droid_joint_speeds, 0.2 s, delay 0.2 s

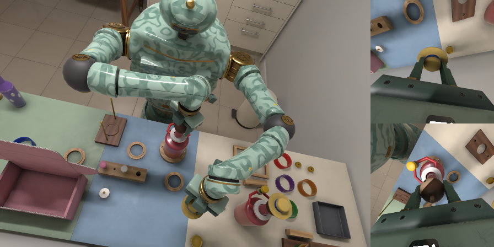R joints 126 4 -87 101 -101 109 -75, 376 56 1036, -1 1 -100, 68 74 0, 52. L joints 113 25 -86 75 128 -110 55, 627 131 1012, 17 -10 -98, 50 86 0, 39. Torso joints 230. Base. Camera 735 -12 1678, -50 11 -86, -11 98 18

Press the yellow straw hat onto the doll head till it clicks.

[0.08, 0.00, 0.04, -0.05, 0.05, 0.07, -0.06, 0.62, 0.00, 0.01, 0.00, 0.03, 0.00, 0.00, 0.01, 0.74, 0.002, 0.000, 0.000, 0.00]
